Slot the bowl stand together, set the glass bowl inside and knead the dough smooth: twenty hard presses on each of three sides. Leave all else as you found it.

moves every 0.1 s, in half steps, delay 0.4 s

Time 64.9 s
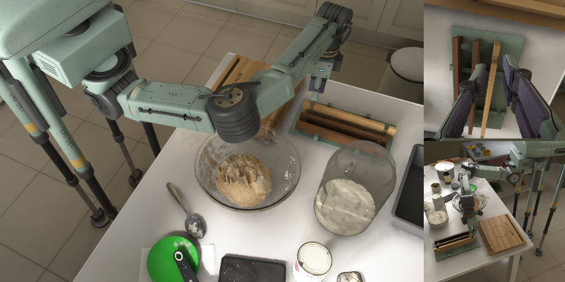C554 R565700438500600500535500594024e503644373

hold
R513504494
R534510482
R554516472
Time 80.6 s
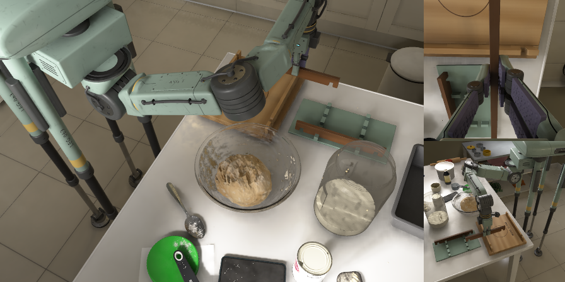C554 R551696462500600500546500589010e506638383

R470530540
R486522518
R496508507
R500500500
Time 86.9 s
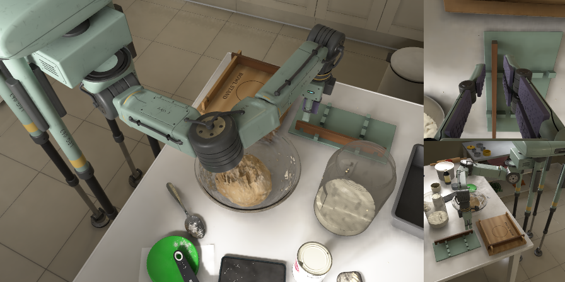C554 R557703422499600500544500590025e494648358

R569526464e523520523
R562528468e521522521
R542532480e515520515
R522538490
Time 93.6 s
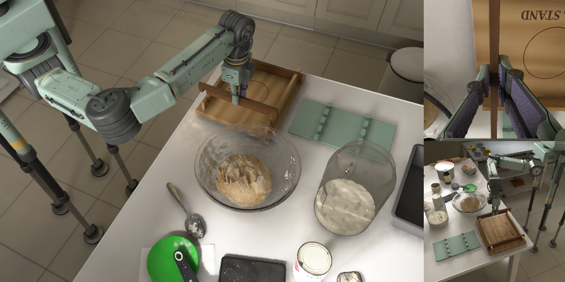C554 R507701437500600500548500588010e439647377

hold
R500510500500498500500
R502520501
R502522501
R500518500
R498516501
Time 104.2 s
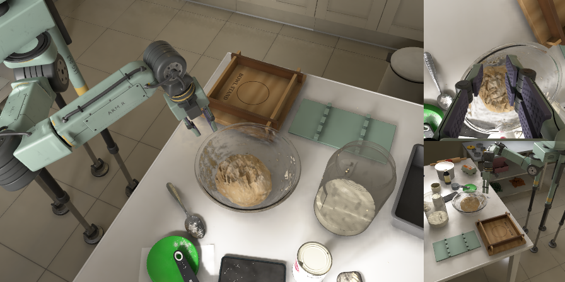C554 R482683395524597509589474538031e389646350

hold
R499502496
R499514475501500496500
R500528448502500491500
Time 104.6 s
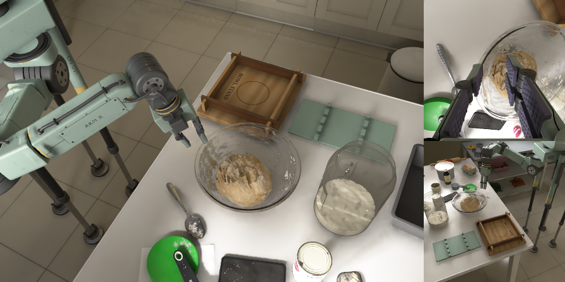C554 R478682387526596510591472532031e381648349

R496538428503500489500
R497544422505500488500e454552492
R498552434505500488500e459554495
R503556458503500489500e466550497
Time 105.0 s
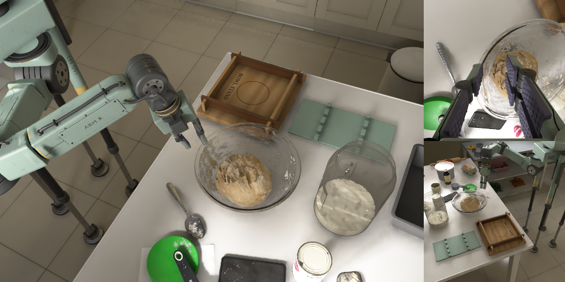C554 R478683385527596510590471532031e380649348

R510560485503502487500
R519564501505502482500
R526560509506500477500
R532556510507500475500
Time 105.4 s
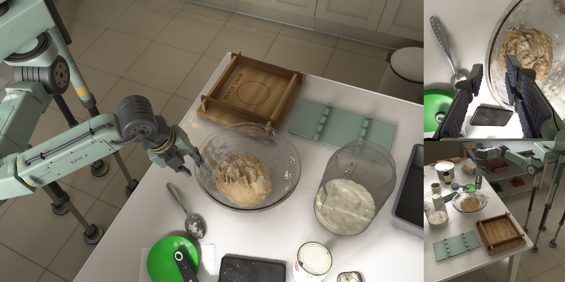C554 R477692370535593513588463531031e370661346

R535552513511500472500
R537552514510500470500e482586518
R534542511507500475500e488564516
R528536511504500484489
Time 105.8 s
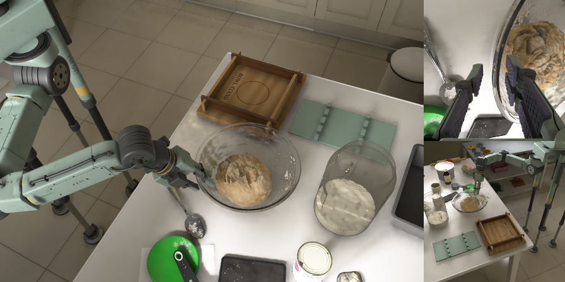C554 R481706369547587516582450529031e365675346

R519528507501500498500
R507520502500500506469
hold
hold
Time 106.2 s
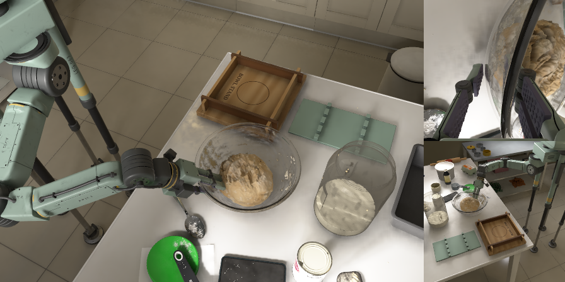C554 R488715371563574522570433524031e362692350

hold
hold
hold
R507498502503500495500
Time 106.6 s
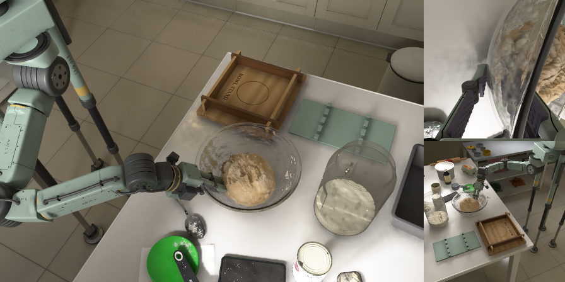C554 R489718371564573522569432524018e362694350

R505498503
hold
hold
R507486502503500495500
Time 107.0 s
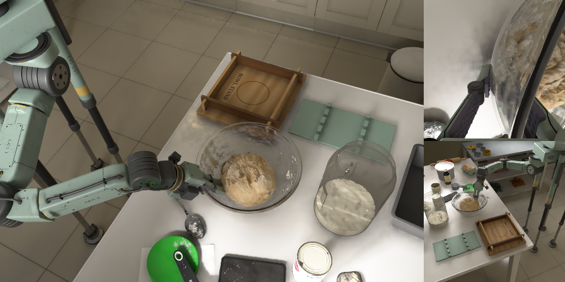C554 R489719371561576521572435525008e364692349

R507472504502500499500
R507454504
R505440503
R502430499e491484498
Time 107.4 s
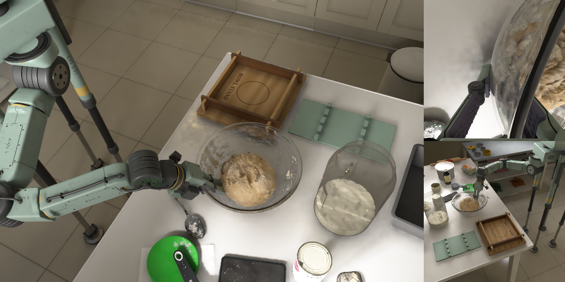C554 R489720372560577521573436525007e364691349

R500426500
R493422498
R493432498
R498454499
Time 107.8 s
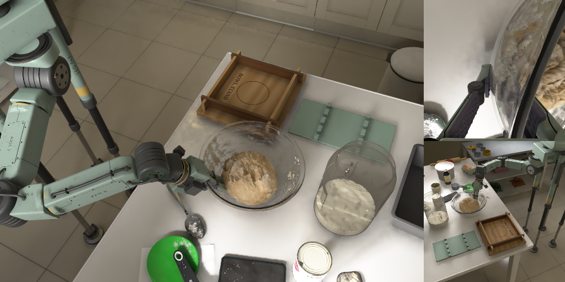C554 R490715372553582520578443526008e370684347

R498476501503500482500
hold
hold
hold
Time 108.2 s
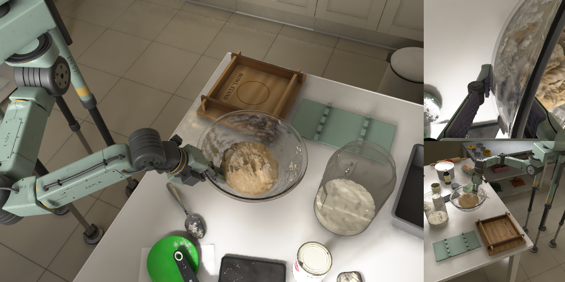C554 R490703372554582520577442526008e371678346

R500456506
R501436518e488504501
R505432548e492500500
R505450577e500506500
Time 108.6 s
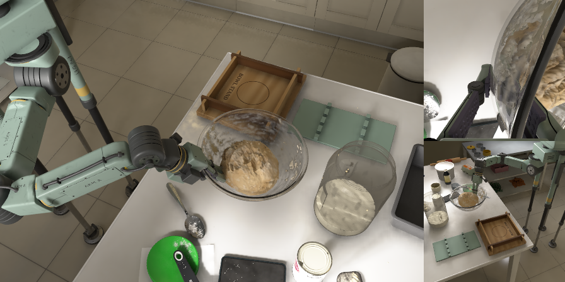C554 R490703372554582519578443527008e371677346

R509466599505498482500e513504501
R510476603505498482500e519510501
R511480605e521506500
R510482607e531506500
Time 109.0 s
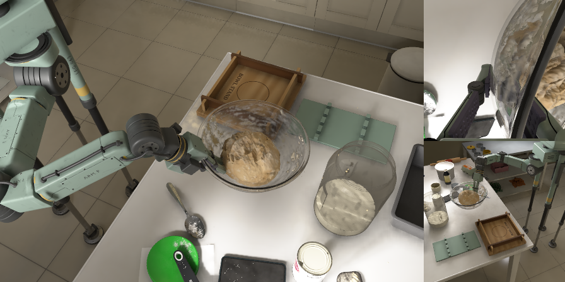C554 R491696376554582518578443526008e373673346

R510480607505498482500e538504504
R509482606e543504506
R511482605507500479500e549502511
R509480606e552498514
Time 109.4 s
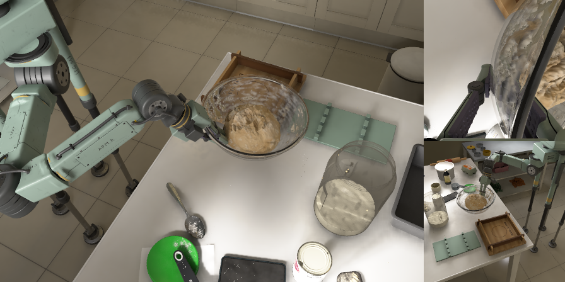C554 R493694398554582517578443525008e383668346

R509480606505498482500e562494522
R510478603505498482500e566492527
R510482595e560498529
R506484581505500480500e551502527
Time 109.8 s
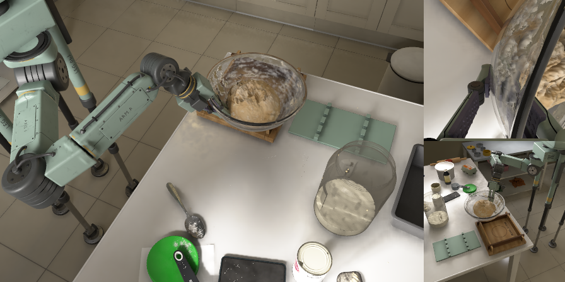C554 R495694421555582517578443524008e398662349

R504492559e535510519
R503496541e520516511
R502494516e496516495
Re485508490
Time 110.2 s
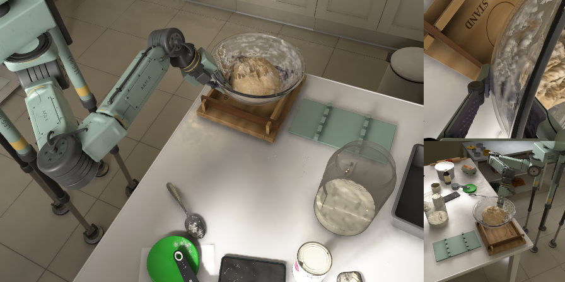C554 R498694444555582517579443524008e417657357

hold
hold
R498480499506500476500
R498480499507500473500
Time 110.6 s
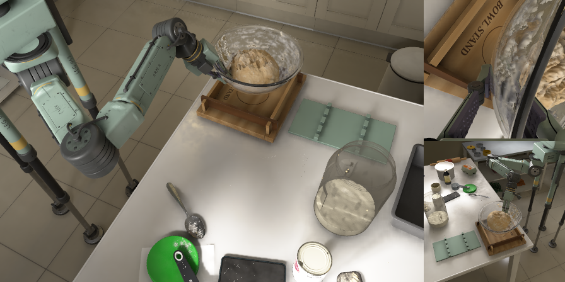C554 R499697454554582518578443524008e426657363

R495490497505500474500
R489508497e489516491
R489522497e492520492
R493524498e492528492
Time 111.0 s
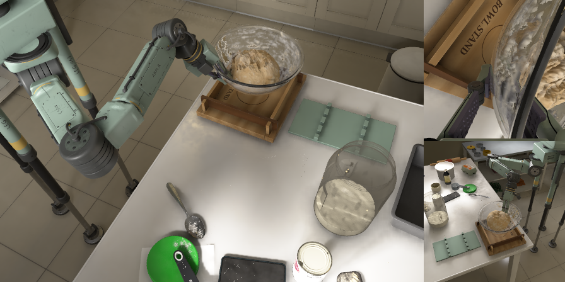C554 R499697454556581518578441523008e425657362

R495524497e490534493
R497520497e490534494
R499508496505500480500e488524493
R501496496e488520495
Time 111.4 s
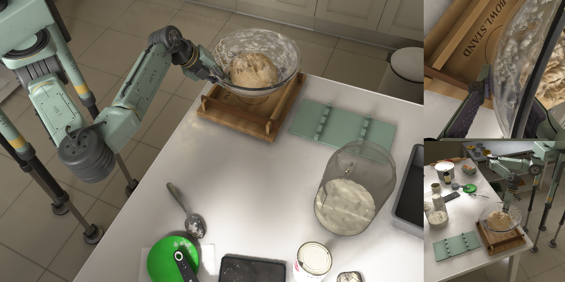C554 R497701454559579517575438523008e424659361

R500492494e487522491
R500494494e492522494
R505494495505500480500e491520496
R509498495e496532493
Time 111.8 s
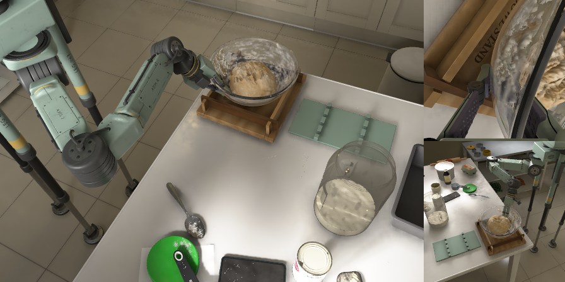C554 R497710454559579518576439523008e424663361

R509498495507500479500e496534495
R509496493505500482500e496524495
R508496492504498486500e495518495
Re497516497
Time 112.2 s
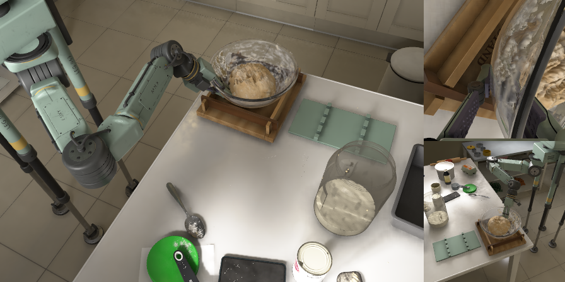C554 R497712454560578518575438523008e423664360

hold
hold
hold
R507508496499502502518
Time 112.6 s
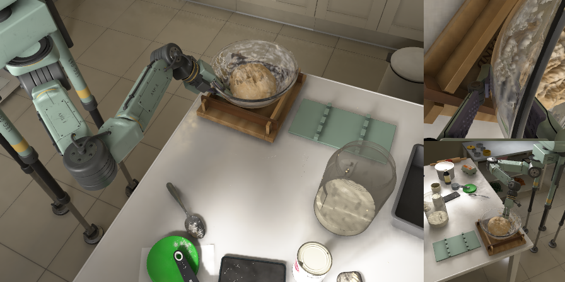C554 R498713454561577519573436523008e423667360

hold
hold
hold
R499508496501502498500
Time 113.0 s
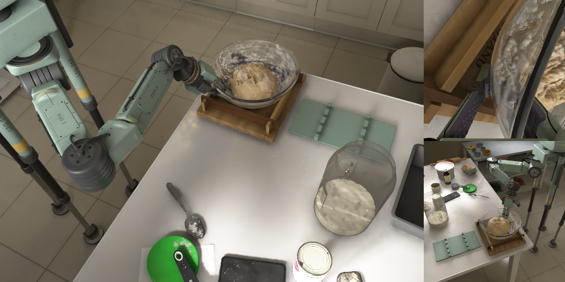C554 R498714454562576520573435523008e422667360

hold
R497504497500502500505
R491486496500502500500
R481468493499500502500e488476495
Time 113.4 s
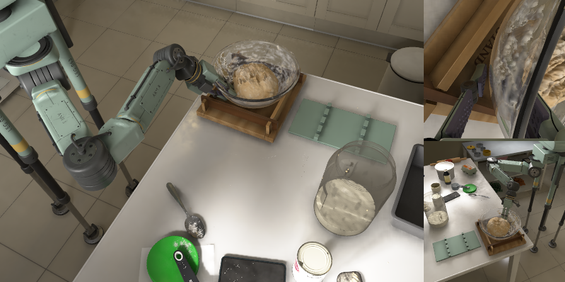C554 R499713454561577519574436523025e423667360

R470456488494500516500e492448500
R459450487492502529500
R459448489490502532500
R464446489492500531500
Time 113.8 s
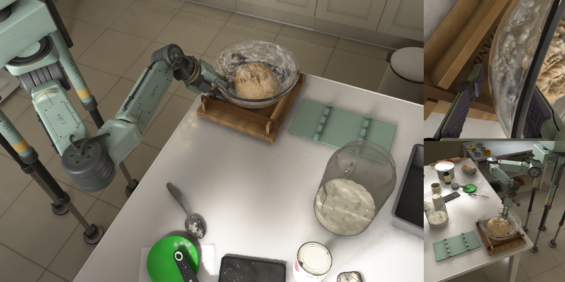C554 R498711454562576519573435522030e422667360

R471438492492500529500e509448518
R485436500491500527469e521446529
R521446521491500527500e551450554
R553464539492500529500e579462580
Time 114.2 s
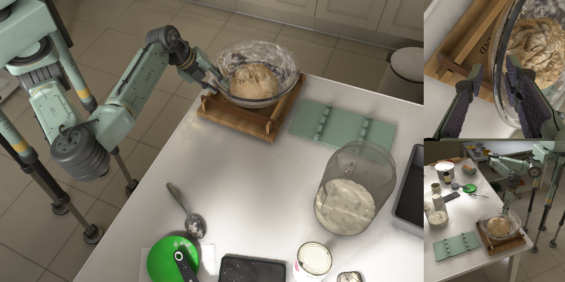C554 R491700451550585515582448525031e421655361

R573482552492500529500e592474597
R580492556491500527500e591484607
R583496558491500527500e585492615
R579498552493500525500
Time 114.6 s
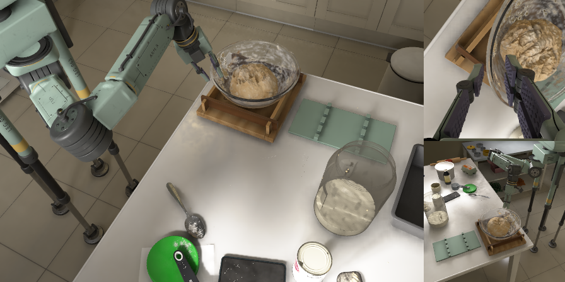C554 R490687452533594510590466527027e427645368

R566498544493500519500
R549500532494500514500
R523502516
hold
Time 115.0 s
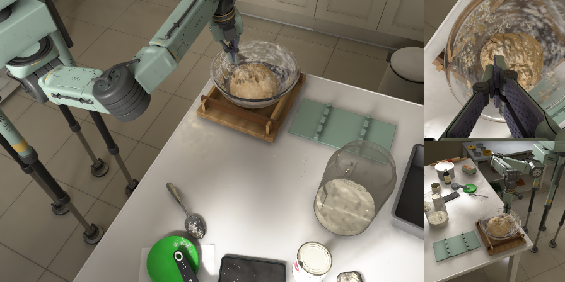C554 R507684464511599504595488529000e446641391

hold
hold
R512516463
R521530428e488514458
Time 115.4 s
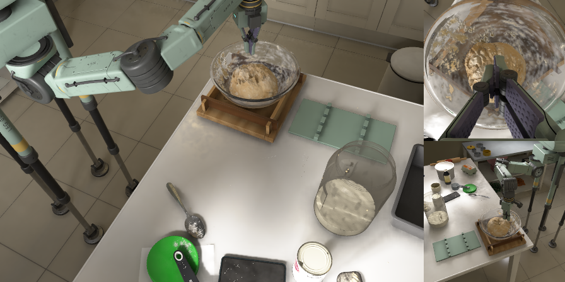C554 R517683471499600500596501529000e455642409

R524536410e483516449
R522538417e487520456
R514558448e495530466
R503580482e502538479
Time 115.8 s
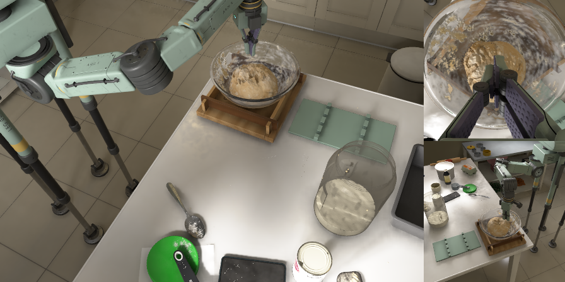C554 R518684468500600500596500529000e455643407

R500588500e504540486
R499586502e506542490
R500572500e504534493
R499548498e503518497
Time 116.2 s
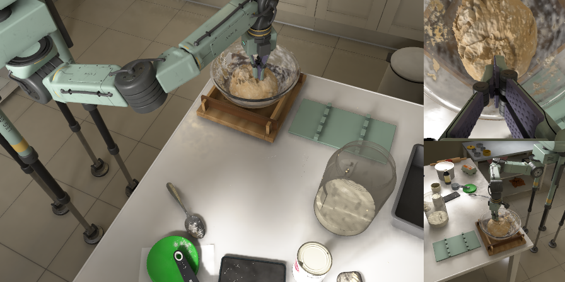C554 R522694452500600500596500529000e452648397

R499502498e501496504
R499462502e499478511
R493446521e502470520
R489446534
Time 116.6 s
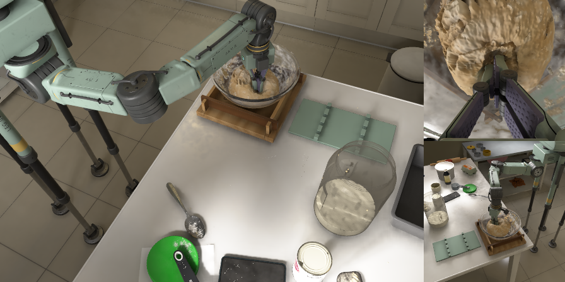C554 R522704452502600500596498529000e452653395

R489494528
R496554509
R502588499
R501582498e503536489
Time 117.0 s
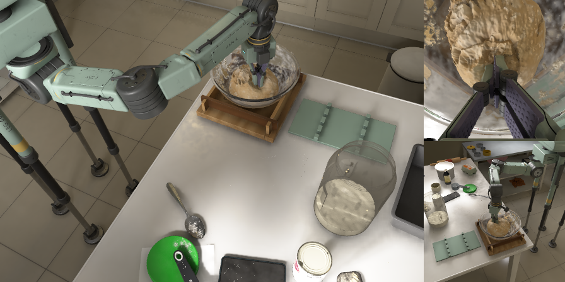C554 R522697453501600500596499529000e452649397

R499564498
hold
R501544498
hold
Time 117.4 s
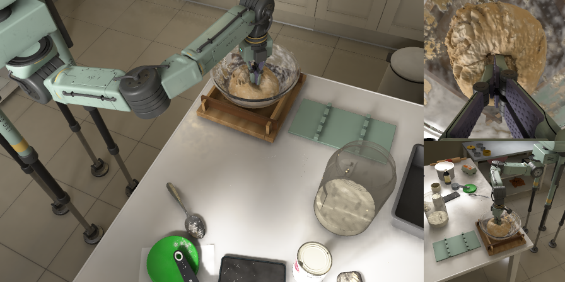C554 R521702457501600500596499529000e453652397

R499538496
R499510496
R501468496
R496444509e501468516
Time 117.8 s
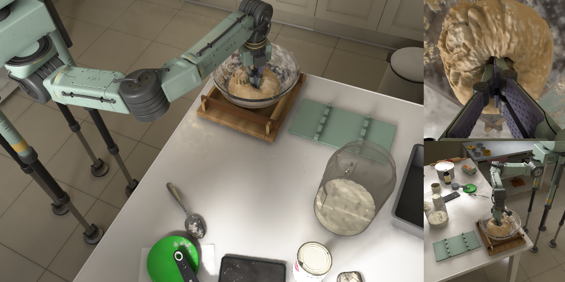C554 R521706457502600501596498529000e453653397

R489434528e503462526
R490468530e503480518
R496532516e504514501
R501578502e506536490
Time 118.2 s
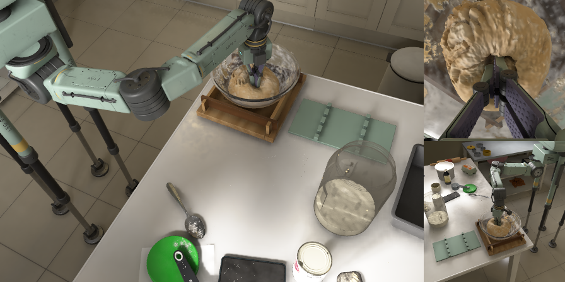C554 R521703457501600500596499529000e453652397

R499588498e504542486
R499570498e504532491
R501550498
R501516496
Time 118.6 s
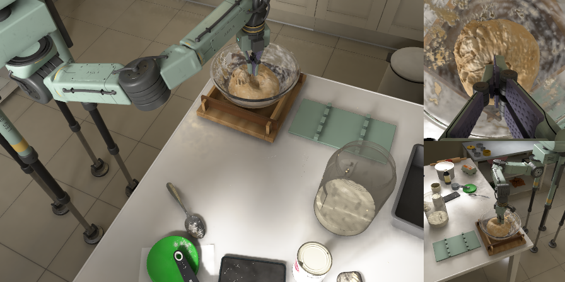C554 R519698462501600500596500529000e454649400

R501470496
R496446509
R489438528e501464525
R490472530
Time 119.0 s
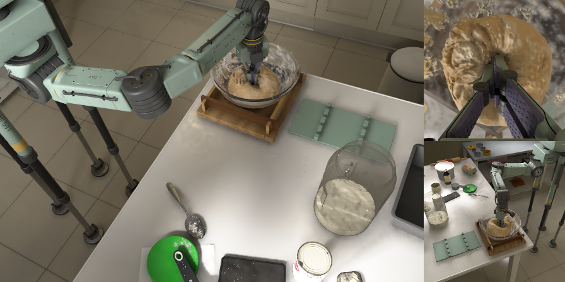C554 R519706462502600501596498529000e454653399

R496532514
R501576502
R501586498e505538488
R499568498
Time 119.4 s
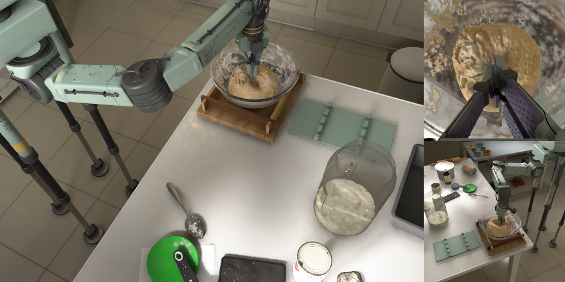C554 R518696465500600500596500529000e454648402

R499548496
R501514496
R501470496
R508446498e501474516
